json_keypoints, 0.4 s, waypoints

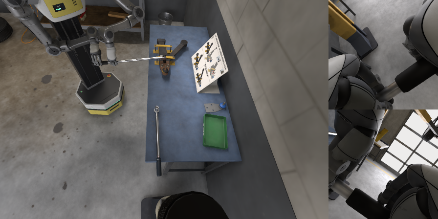R 363 0 96, 35 -18 -92, 73 -56 39, 19, tips 15 30 134, 25 64 135, 7 66 135, -11 66 131. L 415 88 88, -18 21 -96, -78 56 28, 0, tips 18 -48 133, 25 -58 136, 6 -54 134, -11 -53 132. Base. Camera 1351 -324 1025, -32 39 -87, 69 72 7
{"right": {"points": [321.7, 21.8, 206.3, 349.0, 10.6, 88.4, 377.3, -11.3, 103.4], "thumb": [15.2, 30.0, 133.8], "index": [25.3, 64.3, 135.3], "middle": [6.8, 65.6, 134.7], "ring": [-11.0, 66.5, 130.6]}, "left": {"points": [437.4, 62.1, 202.6, 407.4, 93.3, 90.3, 423.0, 82.1, 84.7], "thumb": [18.2, -47.7, 132.6], "index": [24.6, -57.8, 135.9], "middle": [6.3, -53.8, 134.0], "ring": [-11.1, -53.2, 131.8]}, "base": [0.0, 0.0, 0.000]}

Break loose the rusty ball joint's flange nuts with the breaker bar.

{"right": {"points": [321.7, 19.4, 205.0, 349.3, 8.0, 87.3, 377.1, -13.0, 101.9], "thumb": [15.2, 28.9, 133.8], "index": [25.2, 65.4, 135.4], "middle": [6.9, 66.6, 134.7], "ring": [-11.0, 67.5, 130.6]}, "left": {"points": [436.9, 62.2, 203.3, 407.0, 93.5, 90.9, 422.6, 82.2, 85.4], "thumb": [20.5, -74.1, 118.9], "index": [20.3, -35.8, 124.8], "middle": [5.4, -47.3, 130.5], "ring": [-11.2, -48.9, 129.5]}, "base": [-0.1, 0.1, 0.000]}
